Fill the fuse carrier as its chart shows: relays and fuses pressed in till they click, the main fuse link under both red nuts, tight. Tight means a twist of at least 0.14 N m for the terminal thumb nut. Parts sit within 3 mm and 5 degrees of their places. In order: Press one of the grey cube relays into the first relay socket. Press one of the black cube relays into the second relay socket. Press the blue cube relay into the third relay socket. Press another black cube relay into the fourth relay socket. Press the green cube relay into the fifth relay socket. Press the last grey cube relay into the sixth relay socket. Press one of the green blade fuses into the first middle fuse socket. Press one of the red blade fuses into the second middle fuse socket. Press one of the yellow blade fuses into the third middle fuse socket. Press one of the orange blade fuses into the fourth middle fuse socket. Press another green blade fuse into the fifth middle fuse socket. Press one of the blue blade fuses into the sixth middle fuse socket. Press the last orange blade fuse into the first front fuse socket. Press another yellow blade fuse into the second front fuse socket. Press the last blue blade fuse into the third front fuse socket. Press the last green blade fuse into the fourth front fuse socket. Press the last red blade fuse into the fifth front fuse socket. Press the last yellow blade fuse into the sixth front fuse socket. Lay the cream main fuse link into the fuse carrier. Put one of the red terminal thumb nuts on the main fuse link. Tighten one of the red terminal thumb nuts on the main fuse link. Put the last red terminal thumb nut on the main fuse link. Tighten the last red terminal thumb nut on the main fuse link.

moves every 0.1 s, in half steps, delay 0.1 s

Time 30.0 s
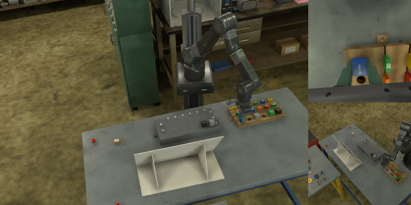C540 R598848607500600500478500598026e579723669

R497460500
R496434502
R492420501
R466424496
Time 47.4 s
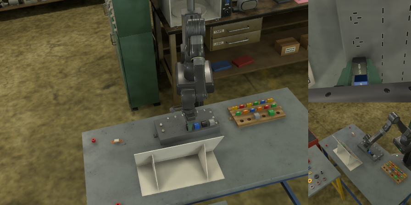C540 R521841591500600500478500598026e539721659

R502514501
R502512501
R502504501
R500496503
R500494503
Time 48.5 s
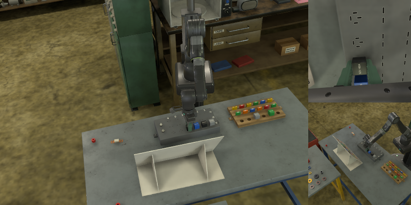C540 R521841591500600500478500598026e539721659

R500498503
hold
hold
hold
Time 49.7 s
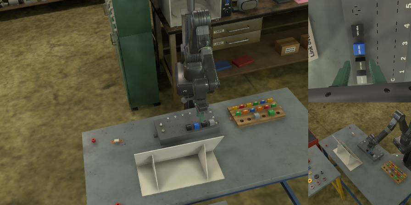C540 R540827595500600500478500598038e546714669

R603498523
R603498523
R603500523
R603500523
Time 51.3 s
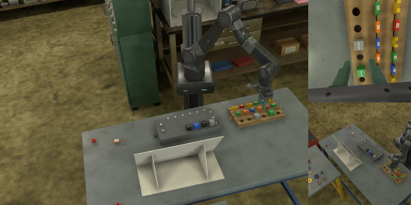C540 R629828614499600500478500598038e586719681

R569534517
R541550511
R518546505
R503530502
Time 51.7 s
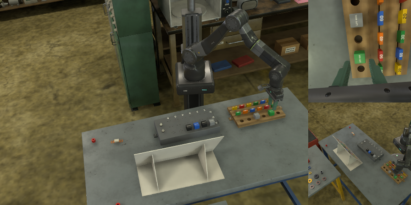C540 R642836617499600500478500598038e596725680

R499514502
hold
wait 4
R496498502
hold
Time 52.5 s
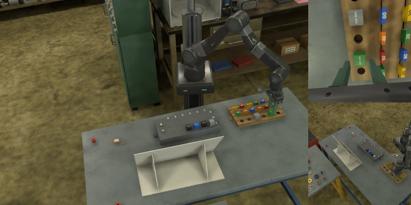C540 R643839617500600500478500598038e598727678

R496496502
hold
hold
R499512502
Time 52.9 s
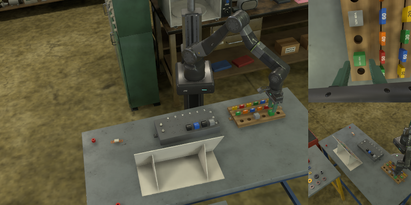C540 R642839617500600500478500598038e597727679

R499524502
R496530502
R496528502
R499524502
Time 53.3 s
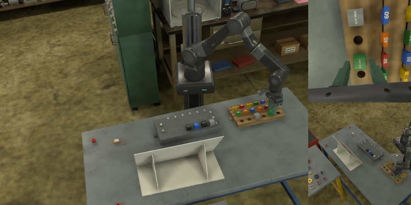C540 R642844617500600500478500598038e599729677

R499518502
hold
hold
R499498502
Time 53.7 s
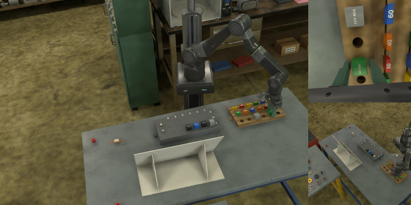C540 R642848617500600500478500598038e600731676

R499498502500500500461
hold
hold
hold
hold
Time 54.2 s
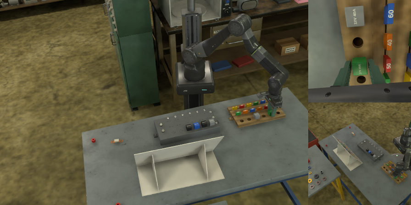C540 R642848617500600500478500598027e600731676

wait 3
R499480502
R499460502
R496436502
R489422502
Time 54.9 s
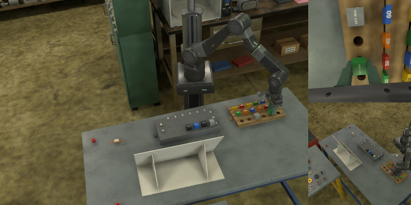C540 R642845617500600500478500598026e599729677

R460424494
R427438486
R403464481
R393484481
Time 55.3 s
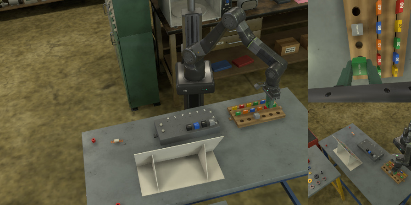C540 R634829615500600500478500598026e590721681

R390498479
R388498478
R388498478
R390498479
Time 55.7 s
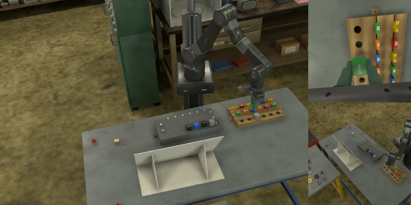C540 R611828610500600500478500598026e579716679

R390498479
R390498479
R390498479
R389498481
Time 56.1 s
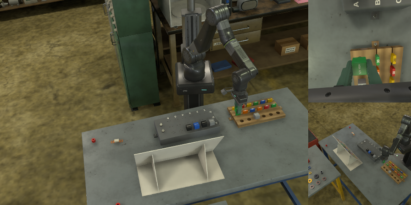C540 R588828605500600500478500598026e568713677

R390498479
R390498479
R390498479
R390498479
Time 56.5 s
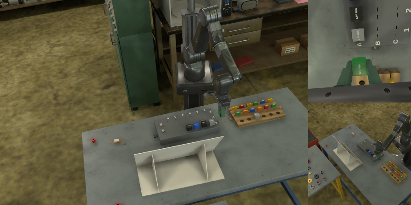C540 R564828600500600500478500598026e558713674

R390498479
R390498479
R390498479
R390500479
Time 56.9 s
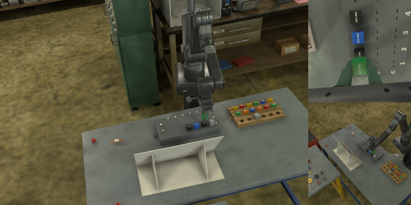C540 R541827595500600500478500598026e548714670

R390502479
R396508478
R418524484
R442536491
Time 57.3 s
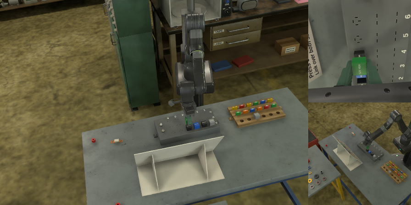C540 R518828590500600500478500598026e537717664

R471536497
R491528499
R500516503
R500504503
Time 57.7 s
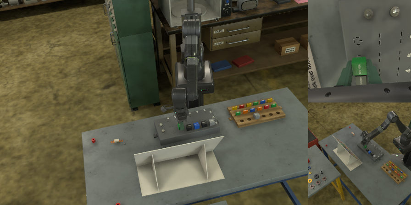C540 R509836588500600500478500598026e533722659

hold
hold
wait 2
R503498502
hold
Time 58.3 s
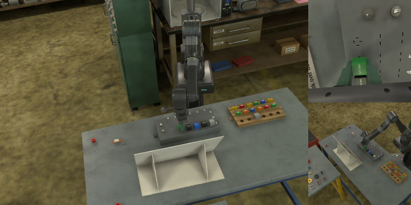C540 R509837588500600500478500598026e533722659

hold
R502498501
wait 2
R499502502
R499506502
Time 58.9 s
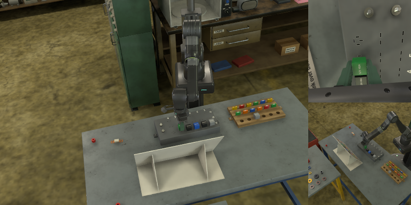C540 R510837588500600500478500598026e533722659

R499508502
R500506503
R500506503
R502506501
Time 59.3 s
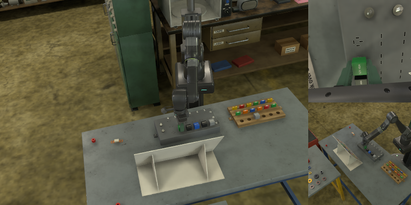C540 R510838588500600500478500598026e533723658

hold
R500502503
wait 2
R502508501
R500512503
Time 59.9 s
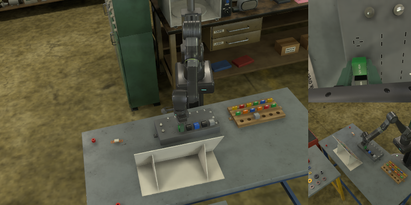C540 R510839588500600500478500598026e533723658

R500516503
R500518503
R500520503
R500518503
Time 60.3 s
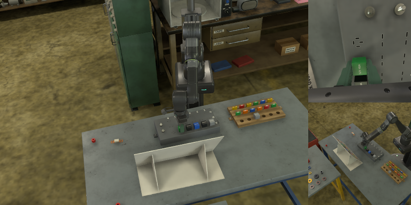C540 R510840588500600500478500598026e533724657

hold
hold
R500506503
R500498503
R500496503
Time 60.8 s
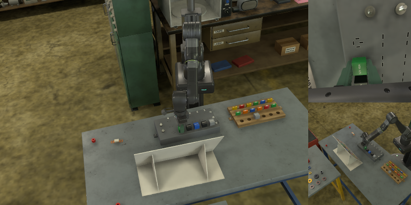C540 R510841588500600500478500598026e533724657

hold
hold
R500496503500502500514
R500496503500502500512
R500496503500500500500
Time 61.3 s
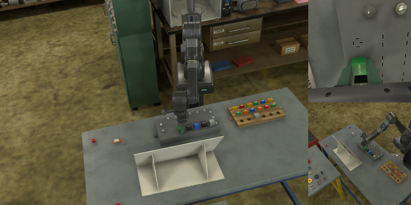C540 R510841588500600500478500598026e533724657

hold
R502496501
hold
hold
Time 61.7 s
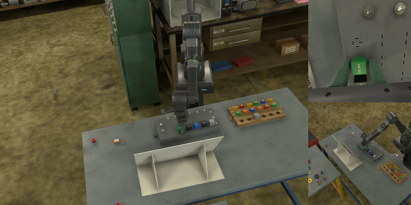C540 R510840588500600500478500598038e533723657

hold
R500478503
R505456503
R529442508
